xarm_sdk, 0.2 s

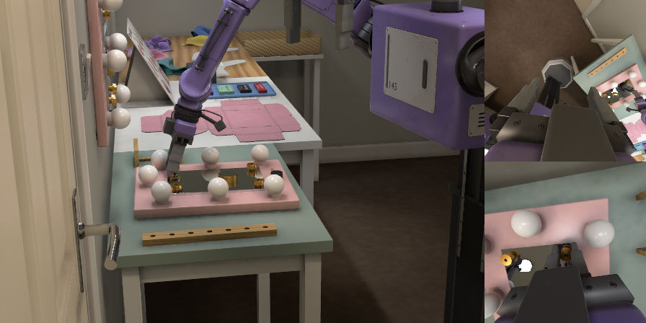R 529 -439 56, 31 -5 -95, -16 -99 0, 24. L 419 180 454, 0 0 -100, 46 -89 0, 94. Base. Camera 967 1364 662, -31 -90 -31, -94 33 -2
right.set_servo_cartesian([528.7, -439.4, 55.8, 179.9, -18.3, -9.3])
right.set_gripper_position(219)
left.set_servo_cartesian([419.2, 180.2, 453.6, 179.8, 0.0, 27.6])
left.set_gripper_position(850)
base.move(0.0, 0.0, 0.0)

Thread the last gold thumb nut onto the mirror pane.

right.set_servo_cartesian([529.8, -439.7, 54.7, 179.9, -18.4, -9.1])
right.set_gripper_position(319)
left.set_servo_cartesian([419.9, 180.0, 453.4, 179.8, 0.0, 27.6])
